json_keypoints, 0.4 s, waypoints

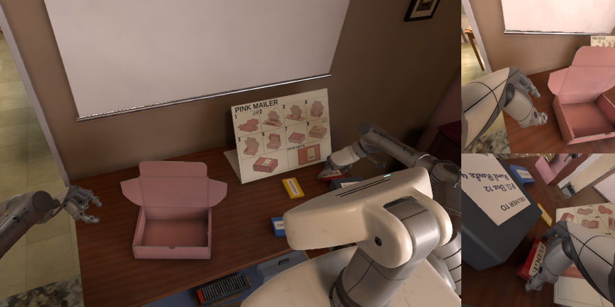R 645 -512 775, 24 -1 -97, 12 99 2, 63, tips 10 -4 134, 17 103 136, 7 47 72, -11 45 63. L 622 357 932, -12 -62 -77, -98 19 0, 23, tips 14 -23 134, 17 -78 136, 7 -47 80, -11 -43 71. Base. Camera -63 258 1745, 67 -30 -68, -36 -93 6
{"right": {"points": [615.6, -510.2, 891.1, 639.8, -552.8, 774.0, 649.5, -470.8, 775.3], "thumb": [9.6, -3.9, 134.3], "index": [17.0, 103.1, 136.0], "middle": [7.0, 46.8, 72.1], "ring": [-10.8, 44.6, 63.3]}, "left": {"points": [637.0, 431.4, 1024.6, 601.0, 360.7, 932.0, 643.5, 352.3, 932.0], "thumb": [14.0, -22.8, 134.4], "index": [16.5, -78.2, 135.5], "middle": [6.6, -46.6, 79.6], "ring": [-10.9, -43.2, 70.9]}, "base": [0.0, 0.0, 0.000]}

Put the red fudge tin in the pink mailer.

{"right": {"points": [611.3, -500.6, 978.1, 636.1, -535.9, 861.1, 644.0, -468.4, 862.2], "thumb": [9.5, 9.9, 135.7], "index": [17.2, 88.9, 137.6], "middle": [7.0, 47.8, 68.1], "ring": [-10.8, 45.8, 60.3]}, "left": {"points": [637.1, 431.3, 1024.6, 601.0, 360.6, 932.0, 643.7, 352.2, 932.0], "thumb": [13.7, -22.9, 134.4], "index": [16.5, -77.7, 135.5], "middle": [6.6, -46.2, 79.4], "ring": [-11.0, -43.8, 70.2]}}
